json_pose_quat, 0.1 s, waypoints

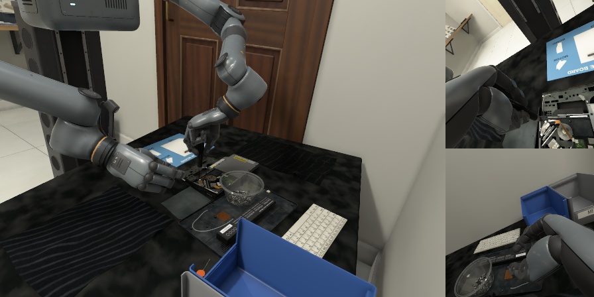R 514 -104 643, 30 81 -50, 94 -35 1, 8, tips 17 29 123, 25 64 125, 6 44 75, -13 40 67. L 452 59 623, -2 -7 -100, 86 50 -5, 8, tips 16 -34 123, 24 -58 124, 6 -59 124, -14 -43 56. Base. Camera 883 -468 960, -50 74 -44, 81 59 7
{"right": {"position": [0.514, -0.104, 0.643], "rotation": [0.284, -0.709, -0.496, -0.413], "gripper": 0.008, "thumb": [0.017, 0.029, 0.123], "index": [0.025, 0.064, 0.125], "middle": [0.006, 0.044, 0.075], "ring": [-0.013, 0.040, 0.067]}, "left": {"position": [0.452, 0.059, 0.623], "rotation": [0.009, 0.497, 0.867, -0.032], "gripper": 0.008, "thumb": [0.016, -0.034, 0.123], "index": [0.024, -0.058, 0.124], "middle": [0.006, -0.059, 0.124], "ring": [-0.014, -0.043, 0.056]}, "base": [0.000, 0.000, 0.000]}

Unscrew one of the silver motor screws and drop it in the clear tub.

{"right": {"position": [0.514, -0.104, 0.642], "rotation": [0.285, -0.708, -0.497, -0.413], "index": [0.025, 0.063, 0.125], "middle": [0.006, 0.044, 0.074], "ring": [-0.013, 0.040, 0.066]}, "left": {"position": [0.454, 0.058, 0.624], "rotation": [0.002, 0.701, 0.712, -0.038], "gripper": 0.000, "thumb": [0.022, -0.070, 0.105], "index": [0.022, -0.038, 0.114], "middle": [0.006, -0.040, 0.114], "ring": [-0.013, -0.042, 0.057]}}
